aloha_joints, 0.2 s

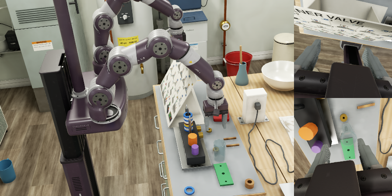R joints 3 36 21 81 0 41 -93, 517 -215 183, 1 0 -100, 100 -1 1, 63. L joints 7 7 23 98 0 52 -7, 424 233 314, 0 0 -100, 0 -100 0, 94. Torso joints 876. Base. Camera 221 -1419 1131, 1 84 -54, 99 -7 -9
[0.122, 0.124, 0.400, 1.707, -0.002, 0.908, -0.122, 1.00, 0.058, 0.625, 0.370, 1.413, 0.007, 0.718, -1.626, 0.67, 0.876, 0.000, 0.000, 0.000]

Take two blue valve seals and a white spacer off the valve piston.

[0.123, 0.125, 0.400, 1.707, -0.002, 0.907, -0.123, 1.00, -0.042, 0.477, 0.397, 1.548, 0.014, 0.711, -1.532, 0.62, 0.876, 0.000, 0.000, 0.000]
